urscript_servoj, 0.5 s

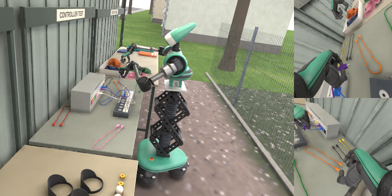R joints 64 79 -59 82 117 -67 -29, 488 -413 1035, -15 25 -96, 87 50 -1, 16, tips 17 25 107, 17 68 108, 6 44 75, -10 41 66, -21 39 60. L joints 55 25 -67 110 30 -61 14, 478 -81 982, 37 -2 -93, -50 84 -22, 1, tips 17 -35 106, 19 -58 107, 6 -45 63, -10 -43 56, -22 -41 51. Torso joints 315. Base. Camera 235 2073 1646, -1 -93 -36, -99 -4 13
servoj([1.1247, 1.3767, -1.0303, 1.4231, 2.0338, -1.1701, -0.5070]) # right
rq_move(212) # right
set_thumb([0.017, 0.025, 0.107]) # right
set_index([0.017, 0.068, 0.108]) # right
set_middle([0.006, 0.044, 0.075]) # right
set_ring([-0.010, 0.041, 0.066]) # right
set_little([-0.021, 0.039, 0.060]) # right
servoj([0.9602, 0.4365, -1.1609, 1.9215, 0.5200, -1.0617, 0.2406]) # left
rq_move(252) # left
set_thumb([0.017, -0.035, 0.106]) # left
set_index([0.019, -0.058, 0.107]) # left
set_middle([0.006, -0.045, 0.063]) # left
set_ring([-0.010, -0.043, 0.056]) # left
set_little([-0.022, -0.041, 0.051]) # left
set_torso([0.315])
set_base([0.000, 0.000, 0.0000])

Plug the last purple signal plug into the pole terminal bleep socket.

servoj([1.1251, 1.3773, -1.0302, 1.4239, 2.0329, -1.1699, -0.5064]) # right
rq_move(213) # right
set_thumb([0.016, 0.025, 0.106]) # right
set_little([-0.021, 0.040, 0.059]) # right
servoj([0.9023, 0.5890, -1.3315, 2.2093, -0.0067, -1.0856, 0.1655]) # left
rq_move(254) # left
set_thumb([0.021, -0.058, 0.090]) # left
set_index([0.023, -0.036, 0.092]) # left
set_middle([0.007, -0.045, 0.063]) # left
set_ring([-0.011, -0.043, 0.056]) # left
set_little([-0.021, -0.041, 0.051]) # left
